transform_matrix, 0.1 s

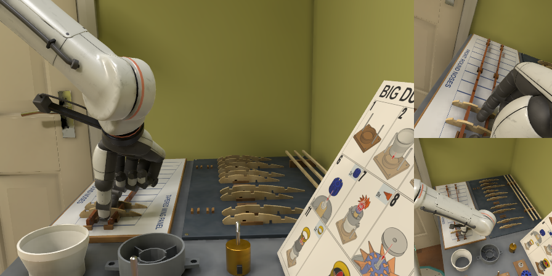R 449 69 31, -25 15 -96, 28 96 8, 13, tips 21 40 176, 22 88 179, 9 61 104, -14 58 92, -31 55 84. Base. Camera 535 -631 288, 15 97 -19, 99 -16 -3
matrix: -0.929 0.276 -0.246 0.449 0.244 0.958 0.154 0.069 0.278 0.083 -0.957 0.031; gripper: 0.013; thumb: 0.021 0.040 0.176; index: 0.022 0.088 0.179; middle: 0.009 0.061 0.104; ring: -0.014 0.058 0.092; little: -0.031 0.055 0.084
base: 0.000 0.000 0.000

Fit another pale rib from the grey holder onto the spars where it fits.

matrix: -0.932 0.276 -0.236 0.462 0.244 0.957 0.155 0.065 0.268 0.087 -0.959 0.052; gripper: 0.010; thumb: 0.021 0.044 0.176; index: 0.022 0.087 0.179; middle: 0.008 0.061 0.105; ring: -0.014 0.058 0.093; little: -0.030 0.055 0.084
